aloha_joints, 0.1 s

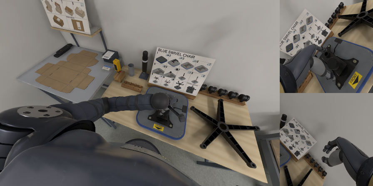R joints 65 86 -36 110 94 -61 6, 510 -385 533, 32 11 -94, 88 32 34, 17, tips 15 31 124, 23 62 125, 6 63 125, -10 40 66, -21 39 60. L joints 33 14 -64 122 11 -94 46, 399 -46 202, 0 0 -100, -90 44 0, 96, tips 15 11 123, 24 -104 125, 6 -105 126, -10 -40 67, -22 -39 60. Torso joints 729. Base. Head 21 57. Camera 116 25 728, 51 20 -84, 36 -93 0
[0.578, 0.245, -1.117, 2.122, 0.199, -1.645, 0.809, 1.00, 0.015, 0.011, 0.123, 0.024, -0.104, 0.125, 0.006, -0.105, 0.126, -0.010, -0.040, 0.067, -0.022, -0.039, 0.060, 1.136, 1.510, -0.620, 1.925, 1.643, -1.072, 0.098, 0.17, 0.015, 0.031, 0.124, 0.023, 0.062, 0.125, 0.006, 0.063, 0.125, -0.010, 0.040, 0.066, -0.021, 0.039, 0.060, 0.729, 0.000, 0.000, 0.000, 0.365, 0.990]

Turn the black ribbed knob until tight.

[0.578, 0.245, -1.117, 2.122, 0.199, -1.645, 0.809, 1.00, 0.015, 0.008, 0.124, 0.024, -0.099, 0.125, 0.007, -0.101, 0.125, -0.010, -0.040, 0.067, -0.021, -0.039, 0.060, 1.136, 1.510, -0.620, 1.925, 1.643, -1.071, 0.098, 0.18, 0.015, 0.031, 0.124, 0.023, 0.062, 0.125, 0.006, 0.063, 0.125, -0.010, 0.040, 0.066, -0.021, 0.039, 0.060, 0.729, 0.000, 0.000, 0.000, 0.362, 0.989]
